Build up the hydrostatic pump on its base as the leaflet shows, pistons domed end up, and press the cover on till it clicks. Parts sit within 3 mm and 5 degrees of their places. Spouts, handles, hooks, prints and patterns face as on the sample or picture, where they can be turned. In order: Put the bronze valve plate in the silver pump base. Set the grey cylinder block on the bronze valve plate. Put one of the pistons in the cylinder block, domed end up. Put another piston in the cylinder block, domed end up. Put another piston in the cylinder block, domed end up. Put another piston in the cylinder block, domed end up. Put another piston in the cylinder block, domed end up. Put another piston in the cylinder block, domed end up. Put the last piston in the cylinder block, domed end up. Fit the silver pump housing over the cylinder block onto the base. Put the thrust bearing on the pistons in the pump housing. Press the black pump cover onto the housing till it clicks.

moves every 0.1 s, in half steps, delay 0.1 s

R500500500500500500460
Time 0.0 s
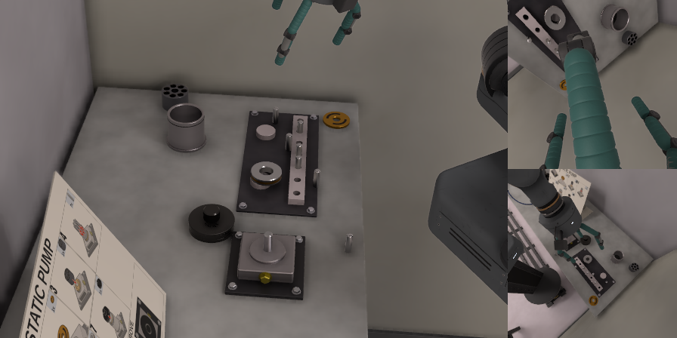C538 R522680579479592534402481490128e594599545

R503506503497508501460
R509514510493522501460
R515526521489532500460
R521540533487534499460
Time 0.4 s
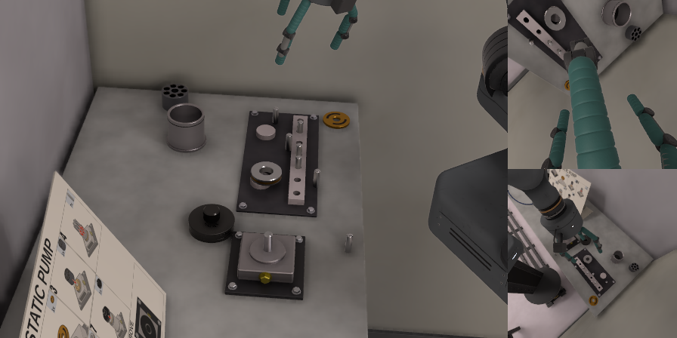C538 R523682581482593533402481501111e593600546

R526548537488534502462
R529550540488534502500
R529548538488532502500
R527548539488532502500
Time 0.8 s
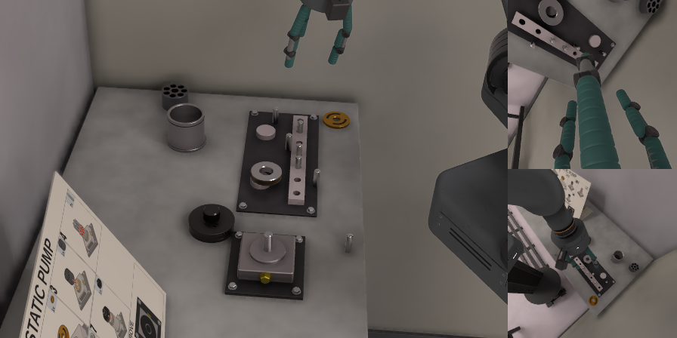C538 R529693590490596527407482531071e589602551

R527548539488534502500
R528548538488532502500
R527548539488532502500
R528548538489534500500
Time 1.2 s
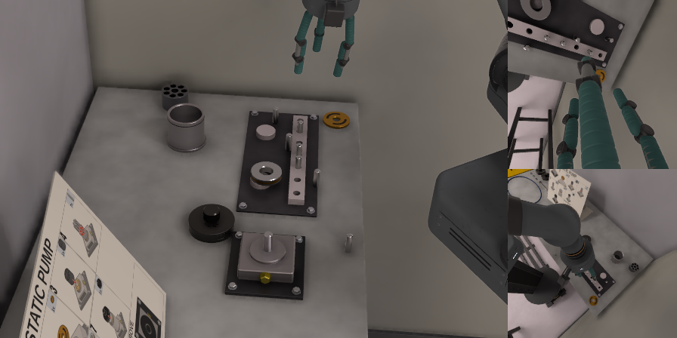C538 R535703597495598521416484552069e587604556

R527550539489534500500
R525550539488532502500
R525548539490532502500
R528548538490534502500
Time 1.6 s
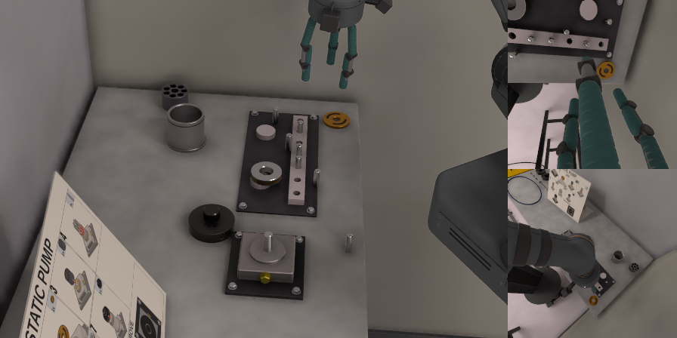C538 R541714606499599513431490572069e583609565

R526548537488534502500
R527548539488532502500
R523540533488532502500
R517528522488532502500
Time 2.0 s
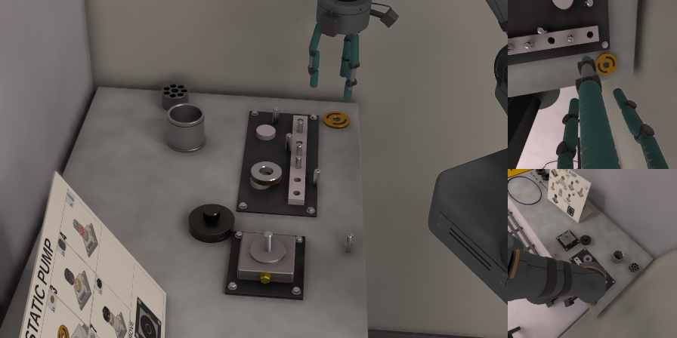C538 R547724614500600505452496587069e581615576

R509514510493524501500
R501506503498512499500
hold
hold
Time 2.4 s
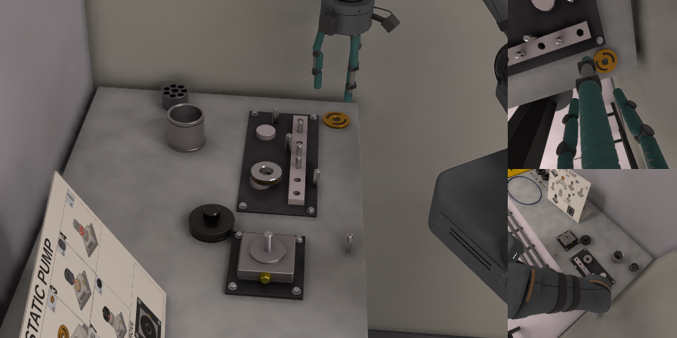C538 R548727616500600500465500594069e581618581

R499500502502498501510
R501508507501502503500
R501518513502506505500
R500526522504514512500
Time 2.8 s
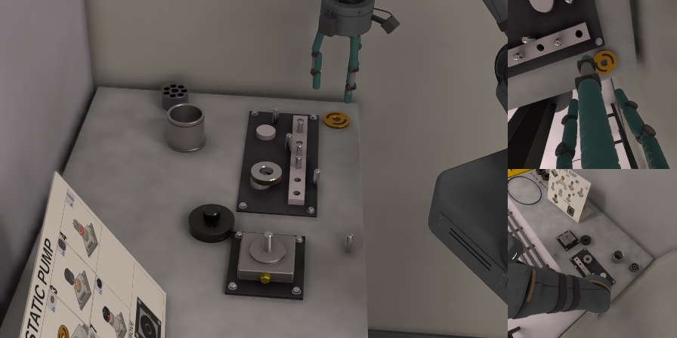C538 R548728617499600501466499594076e581619581

R501530524508522518500
R500532526508528523500
R500532526510528524500
R499532523510528524500
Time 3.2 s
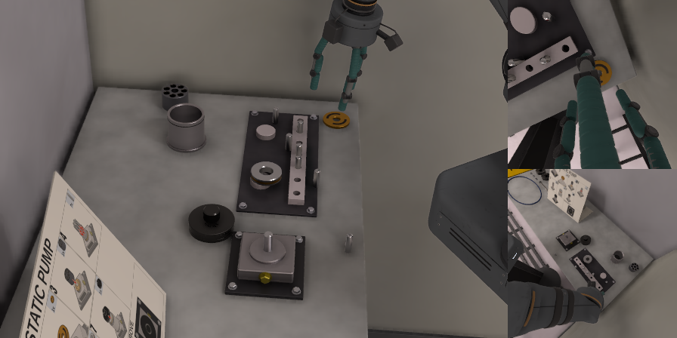C538 R548736622485598508486490598079e586621585

R498532521510528524500
R499530517508528523500
R499524513509526521500
R500514504505516513500
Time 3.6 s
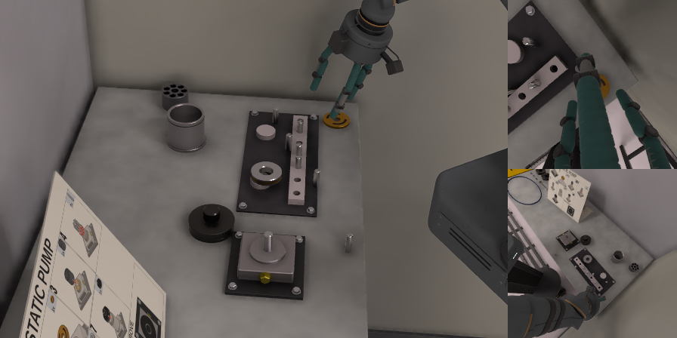C538 R548742626473595518506483598079e590623586

R500502500
hold
hold
R499510502
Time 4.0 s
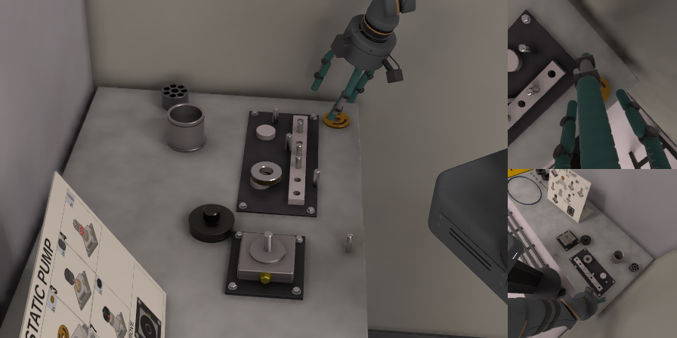C538 R548743626471593521511482598079e593626585

R497520501
R495528502
R495530502
R497524503
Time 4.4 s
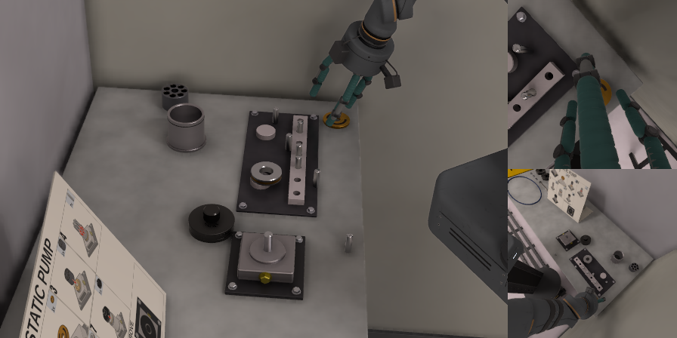C538 R547748627471593520511482598079e592630587

R497516501
R497508501
hold
R500502500499500502500
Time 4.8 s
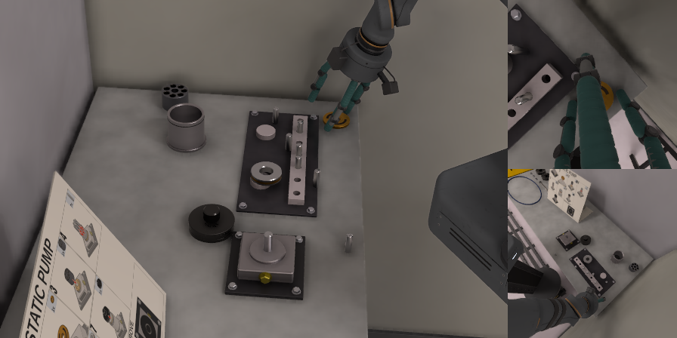C538 R547750627471593521511482598079e591632587

R500502500499500502490
R500502500500500500483
R500502500500500500500
hold
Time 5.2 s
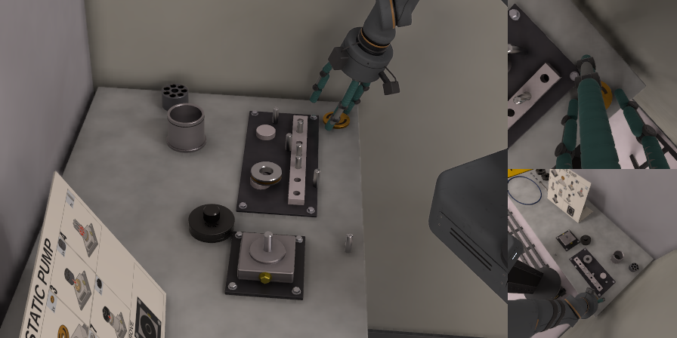C538 R547750627471593521511482598070e592632587

R497502501
hold
R497502501499500502492
hold
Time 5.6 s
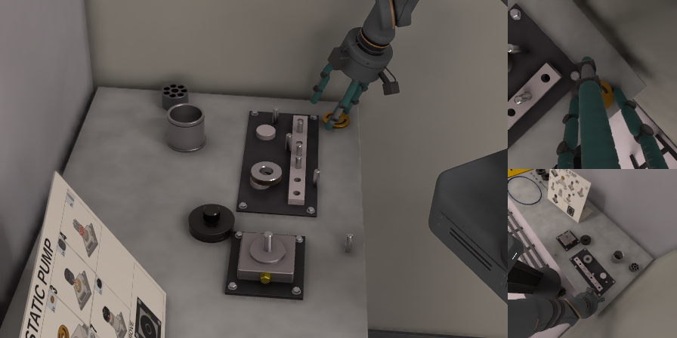C538 R547750627471593521511482598068e592632587

hold
R497490501
R496476498
R495452487
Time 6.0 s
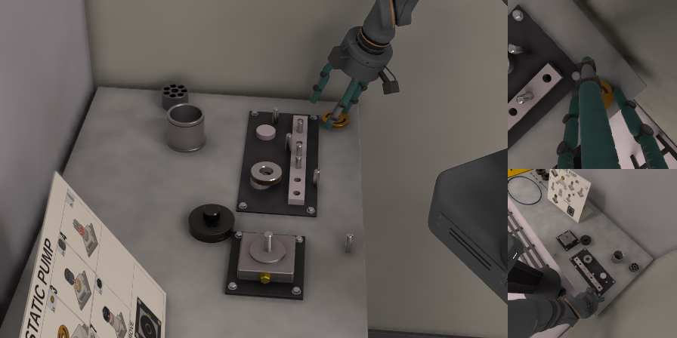C538 R547749627470593521511482598068e592632587

R492436468500502500500
R480444440501506498500
R471464414499512497500
R467478402501514498500
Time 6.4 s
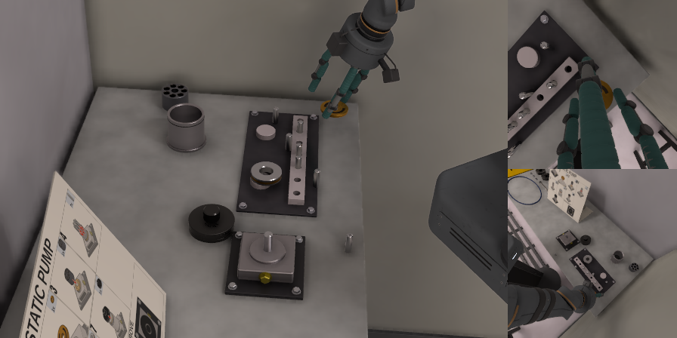C538 R544738618470593522514482597068e591621581

R467484397500514500500
R467488397498514499500
R466488399498514499500
R466488399499514497500
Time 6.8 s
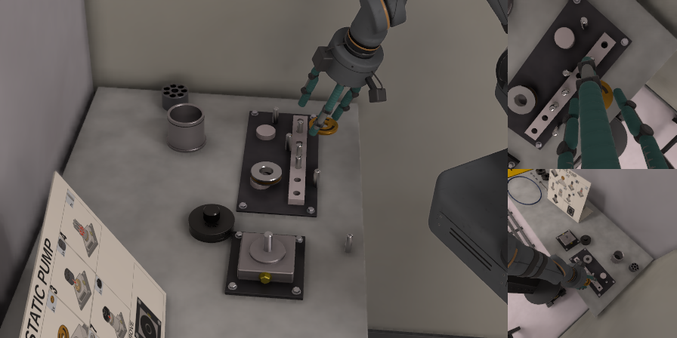C538 R536734597472593525525482595068e579612567

R467488397499514497500
R466488399500514500500
R466488399500514500500
R466488399498514499500
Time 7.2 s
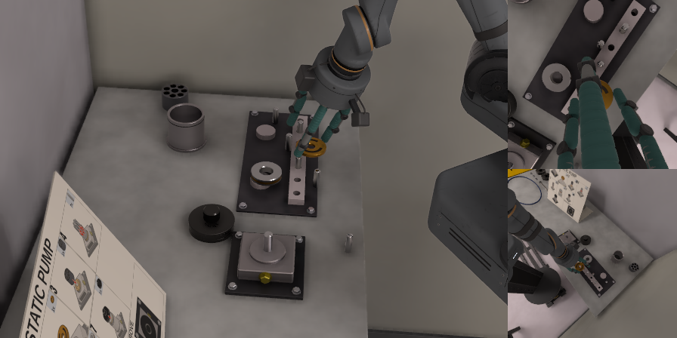C538 R529731575475593528535482592068e568607551

R466488399498514499500
R466488399500514500500e479496426
R466486399500514500500e481498427
R466486399498514499500e476498427
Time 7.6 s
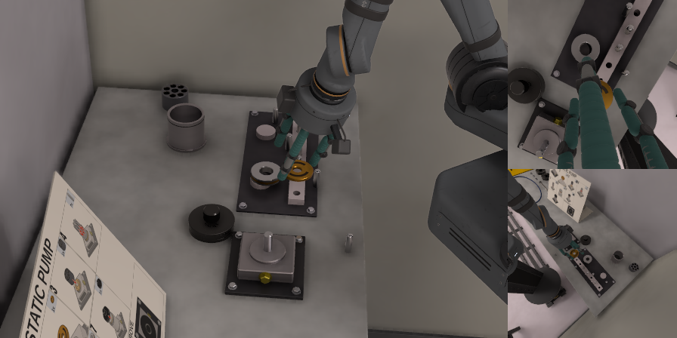C538 R521728554479593530544481588068e561605534

R466488399497516501500
R466488399497516501500
R467488402500514500500
R470496411500514500500
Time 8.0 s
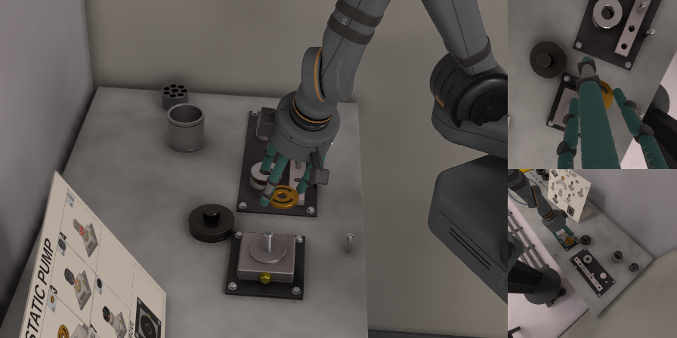C538 R514726532482593532553482583068e556605518

R475506425500514500500
R483514452497514501500
R494518478497514501500
R498512495
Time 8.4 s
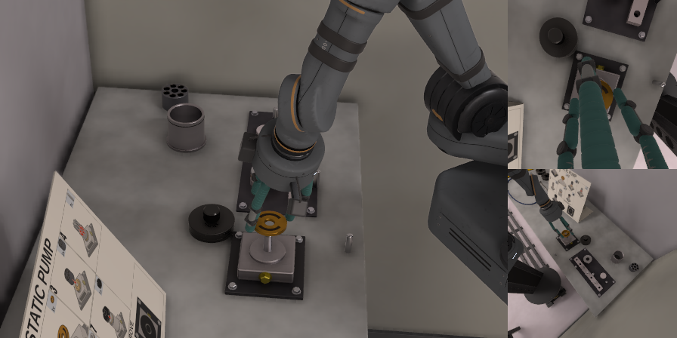C538 R509727518486593533562482576068e550608505

R500504500
hold
hold
R500506500503500499500
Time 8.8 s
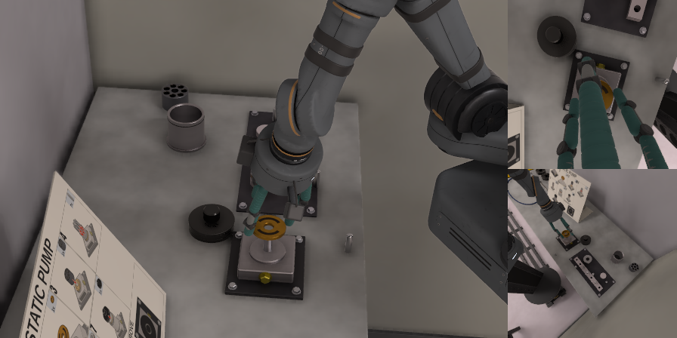C538 R509729518486593533564483575068e548609504

R500514500505500498500
R499516497
R499516497
R500520500
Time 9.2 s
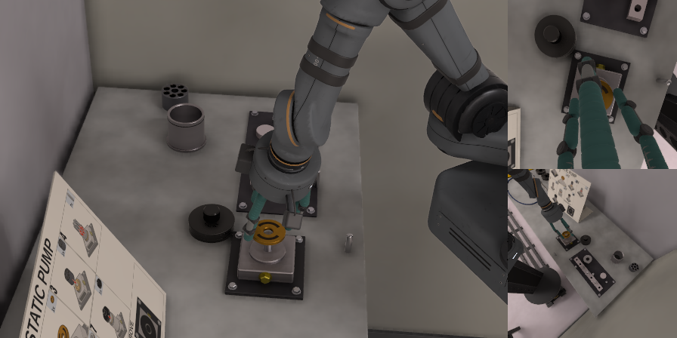C538 R509731518487593536563480575068e545610502

R500526500
R500528500
R501528498
R502522501
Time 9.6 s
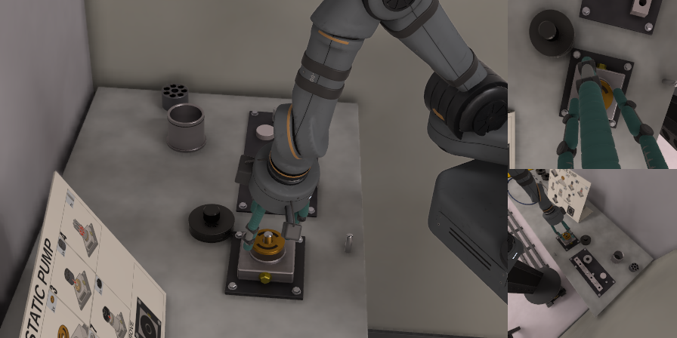C538 R509737518487593536563480575068e541614501

R502514501
R500506500
hold
hold
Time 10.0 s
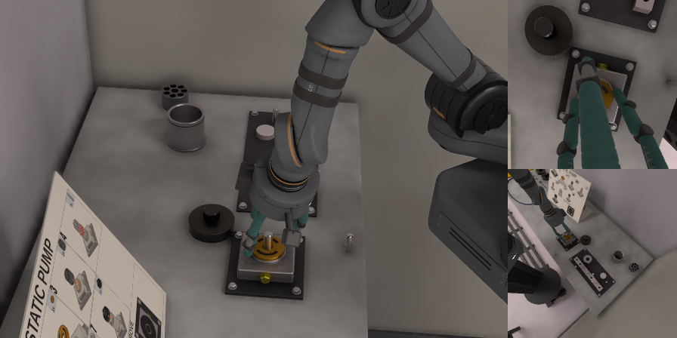C538 R509740518487593535563480575068e539616500

R502500501500500500511
hold
hold
hold
hold
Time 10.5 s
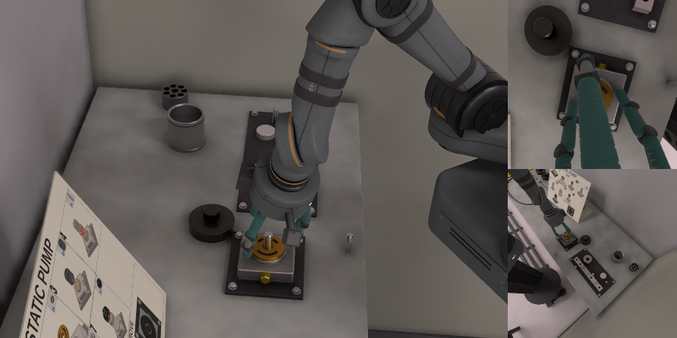C538 R509740518487593535563481575079e539616500

hold
R499494502
R499480502
R493466517497502503500
R484456539494508508500
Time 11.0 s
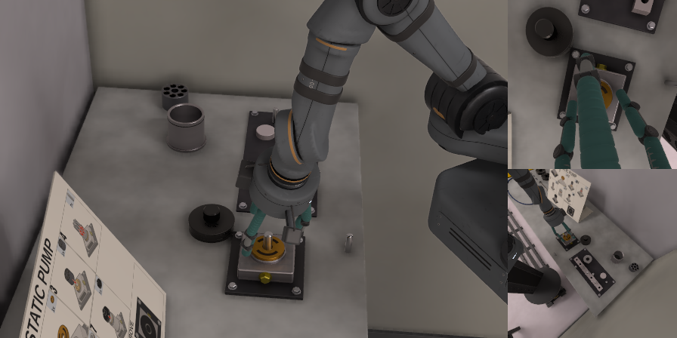C538 R509738518487593535563480575079e540615501

R476460562488514514500
R472476573483520521500
R470488576481524525500
R470494576479524524500
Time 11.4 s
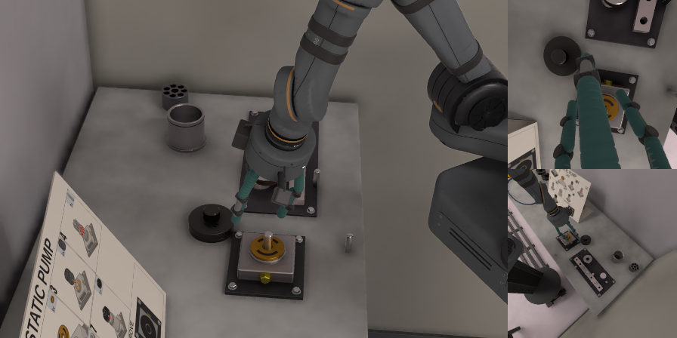C538 R504730530480594529572494569079e547609514

R468494577479524524500
R467494579478524521500
R466494581478524521500
R465494583478526521500
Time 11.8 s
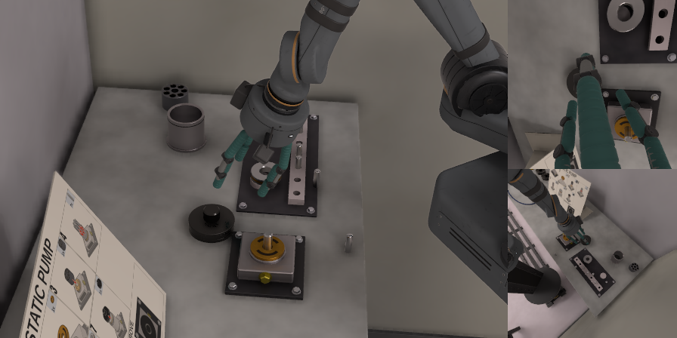C538 R498730546469593519582516554079e551610532

R466494587478526521500
R465492589479526519500
R464492585482526516500
R466492575486522514500e481508535
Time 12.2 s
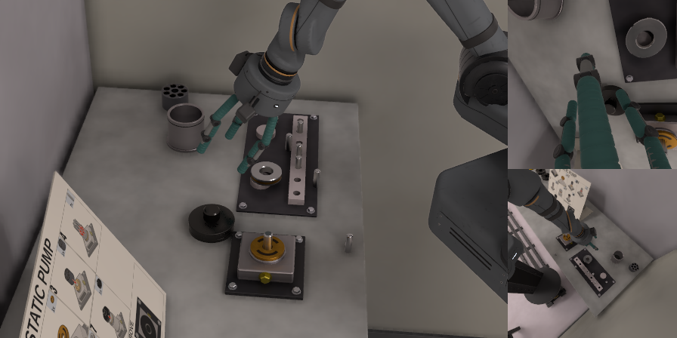C538 R490729567457590511587538530079e553614551

R472494566487520510500
R470492572487522510500
R466492586485524509500
R466494592486526507500
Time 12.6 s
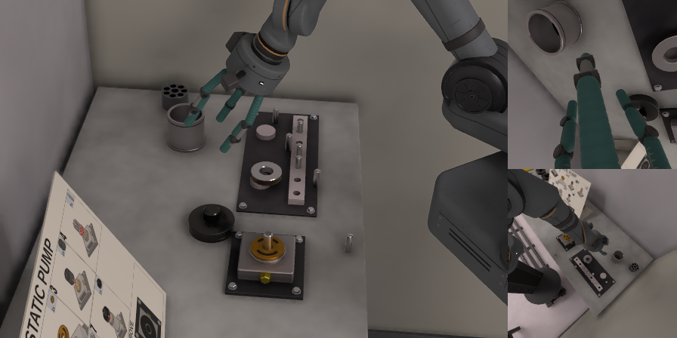C538 R485728580452588509588546514079e551616556

R466494592489528506500
R464494591490528504500
R466494592491528505500
R466494592494528504500
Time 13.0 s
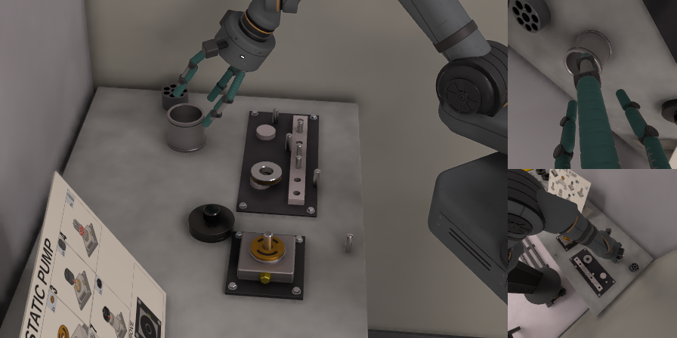C538 R478727600451586509586550492079e548623565

R466494592495528502500
R466498592497528501500
R465504589499528502500
R469518580500528500500
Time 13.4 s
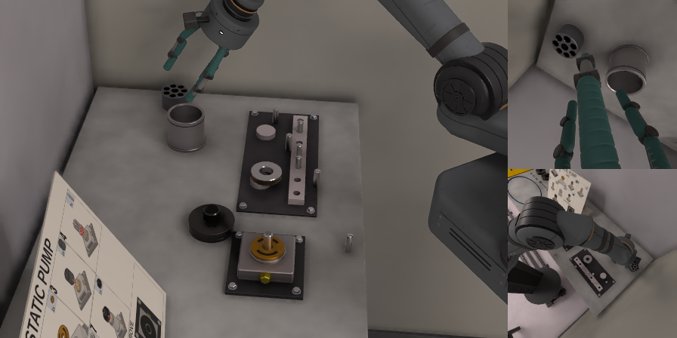C538 R471727620452587515582550472079e544634572

R476536563502528501500
R483542541504528500500
R490538518504526500500
R492524503504518502500
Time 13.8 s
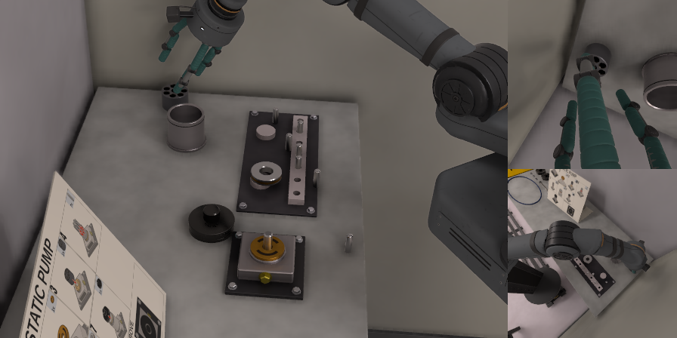C538 R467733634457587524575549455079e538649576

hold
R500502500502502501500
hold
hold
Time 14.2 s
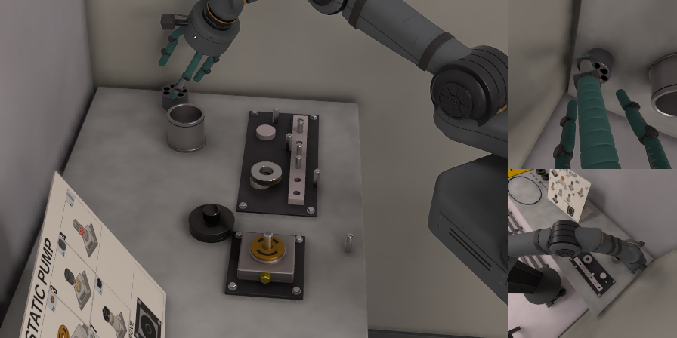C538 R467736635459586529570551450079e536651574

R498506499
R499516502501500498500
R498532506
R492544508
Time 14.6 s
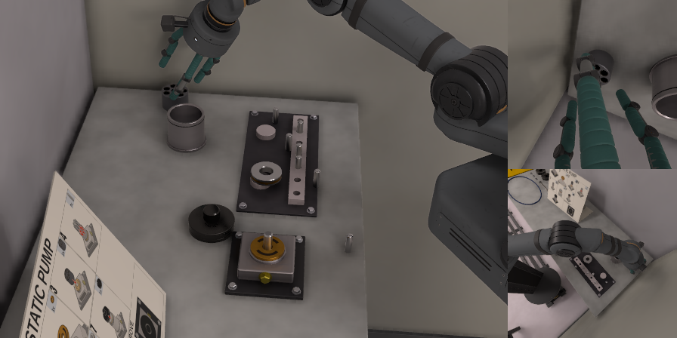C538 R467738635459586530570550450079e536652574

R492546508
R492536508
R493524506500500500500
R495518502
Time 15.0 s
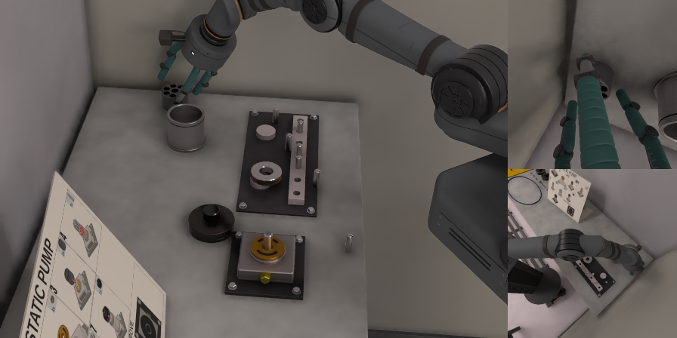C538 R465747637460587529571550450079e535661576

R497510501
hold
hold
R500500500500500500466
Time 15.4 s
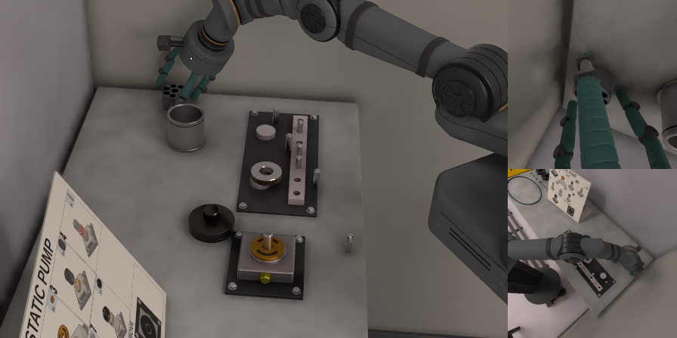C538 R465749637460587529571550450079e534665576

hold
hold
hold
hold
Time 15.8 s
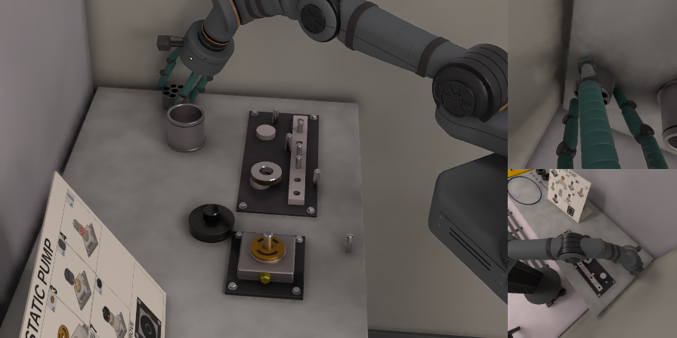C538 R464749637460587529571550450065e534665576

hold
hold
hold
hold
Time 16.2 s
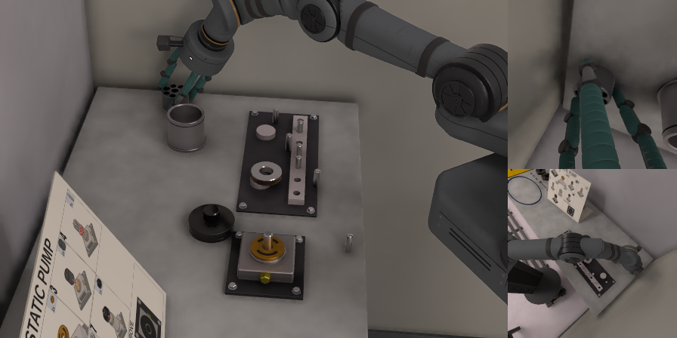C538 R464749637460587529571550450062e534665576

hold
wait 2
Re505494509
hold
R502490501
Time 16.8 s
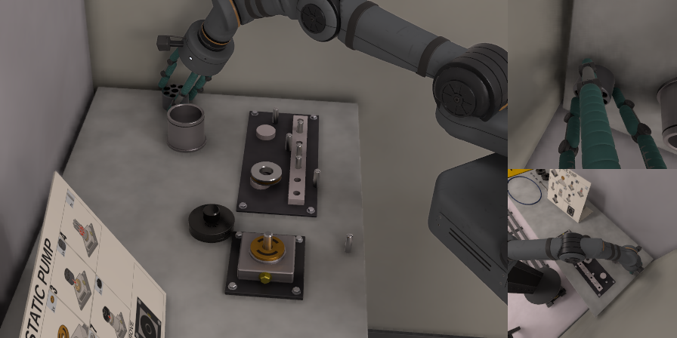C538 R464749637460587529571550450062e535665577

R500476500
R497444501
R499412497
R509400478501498503500
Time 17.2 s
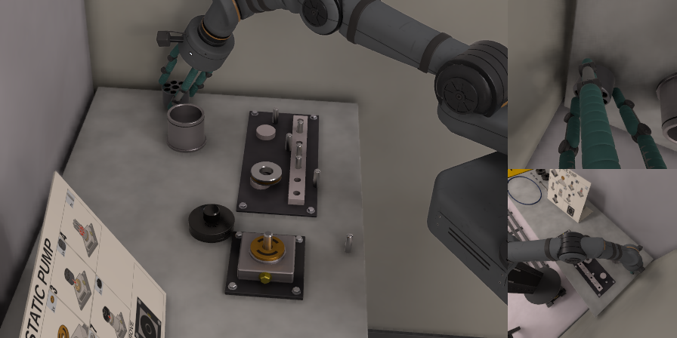C538 R464745637460587529571549450062e535661577

R520414448499496502500
R530440419500492500500
R537468401501490498500
R541486391499488497500
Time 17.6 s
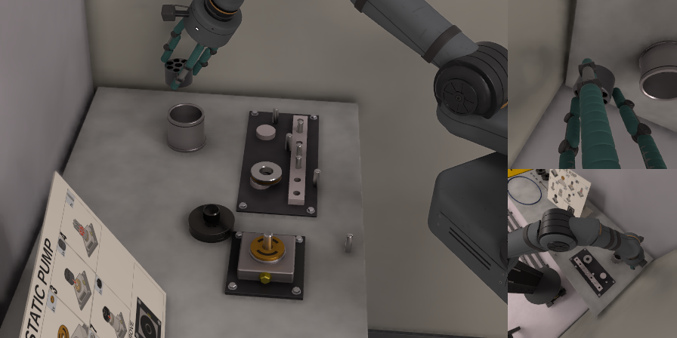C538 R468728628458586528572550452062e539639571

R542492390498486499500
R544492390498486499500
R546492391498486499500
R544492390498486499500
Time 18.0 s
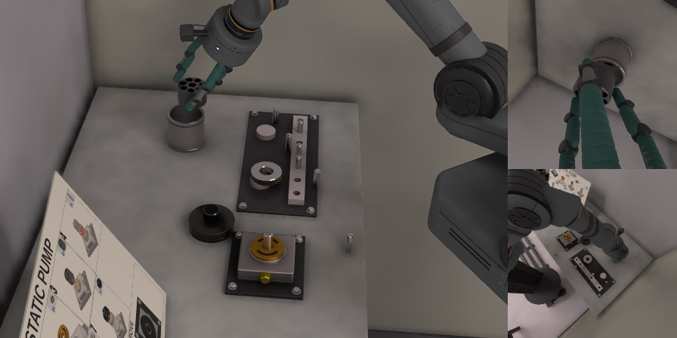C538 R476726604456586525576551459062e545622560

R544494390499486497500
R544494390499486497500
R542494390498486499500
R544492390498486499500
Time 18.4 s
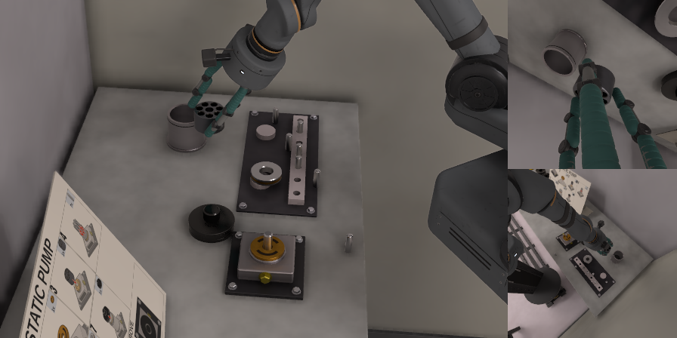C538 R485725581454586521580550467062e552613551

R543492392498486499500
R541494391498486499500
R541494391498488499500
R542492390498488499500
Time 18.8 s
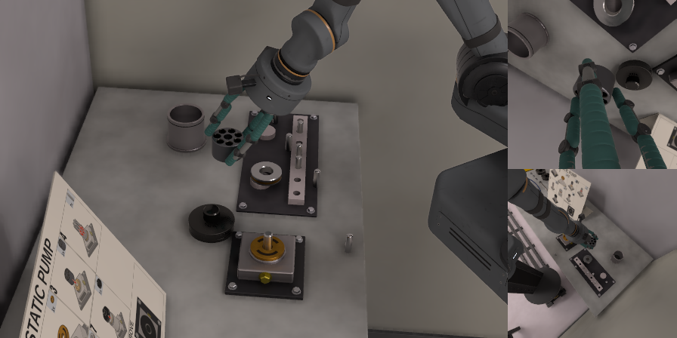C538 R494724558452586516583550475062e559608542

R542492390498486499500
R542494390498486499500e525488450
R541494391498486499500e526494453
R540500400498486499500e525502461
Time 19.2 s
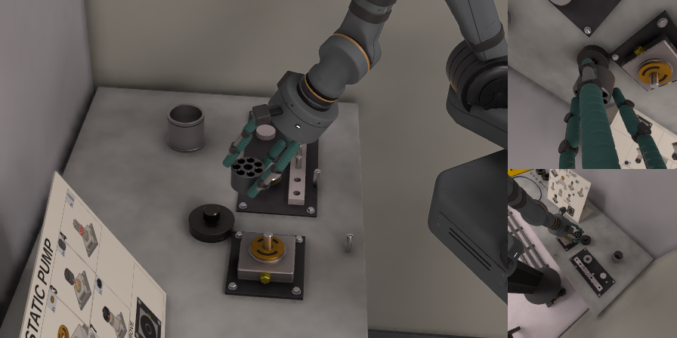C538 R503722535451587511585550482062e564605530

R534508408498486499500e515508463
R525518435498486499500e505516474
R514522462498486499500e503522493
R506518485498490499500
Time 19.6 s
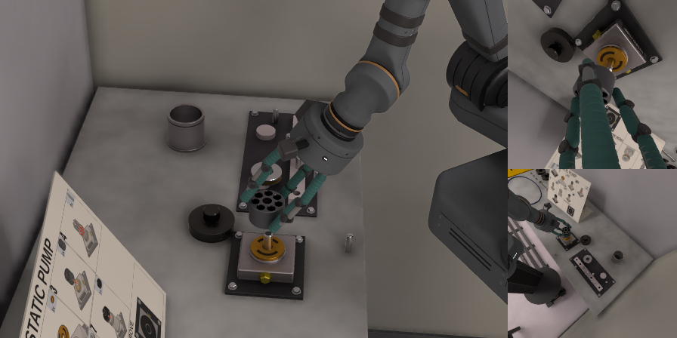C538 R510724516450587507586550491062e567606521

R503506497
hold
hold
hold
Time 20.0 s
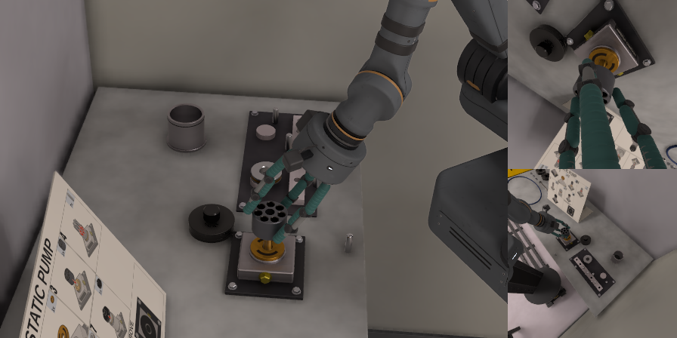C538 R511727514451587504587549494062e567608522

R502498501
R501504503
R501510503
R501510503e499516502
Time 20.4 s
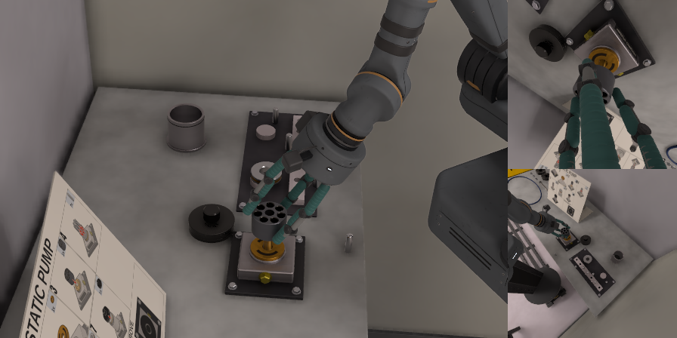C538 R510728514451587504587549494062e567609522

R500510500
R502514501
R500518500
R500524500
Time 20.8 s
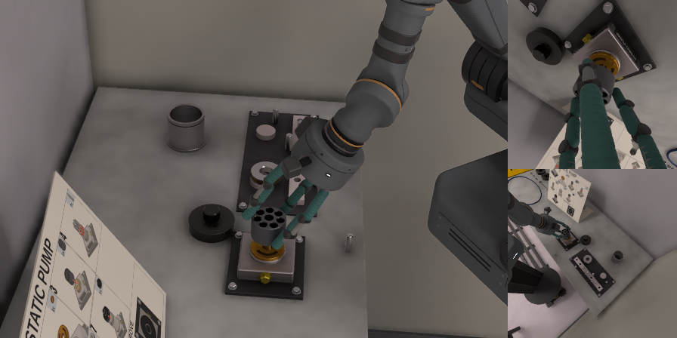C538 R510731514451587503587550494062e566611521

R502524501
R502516501
R502508501
R502502501
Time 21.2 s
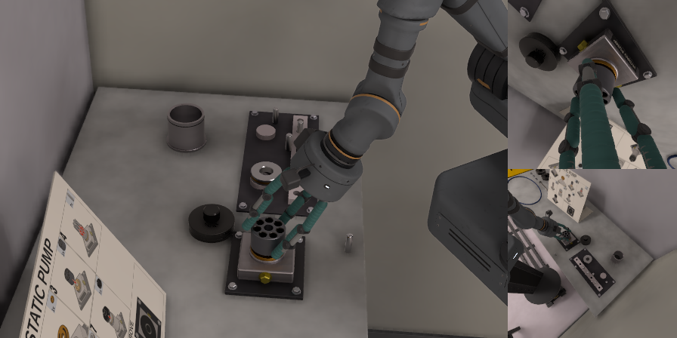C538 R510736514451587504587550494062e564616520

hold
R500498500
hold
R500500500502500501517
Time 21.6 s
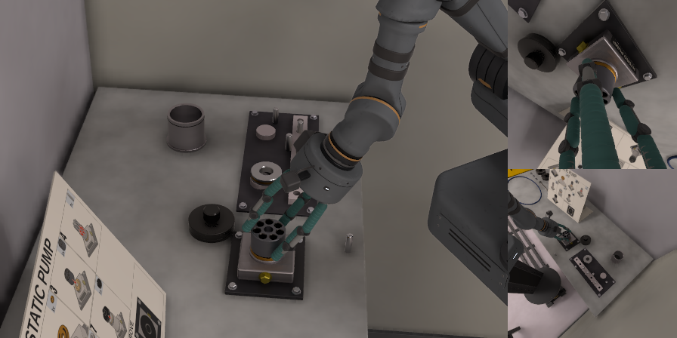C538 R510737514451587504587549494062e563616520

hold
R502502501500500500500
hold
hold
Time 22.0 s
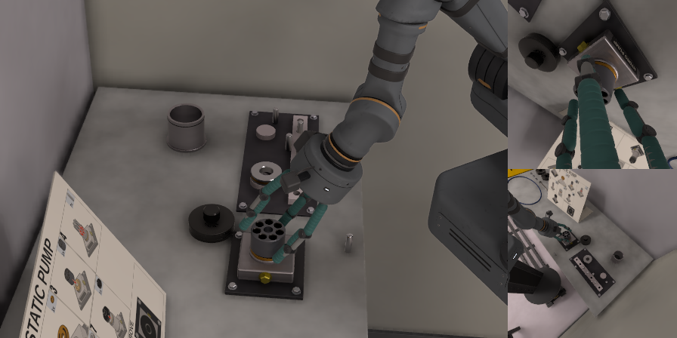C538 R510737514450587504587550495078e563617519

hold
R500498500
R500486500
R502470501
R504446506e534458523
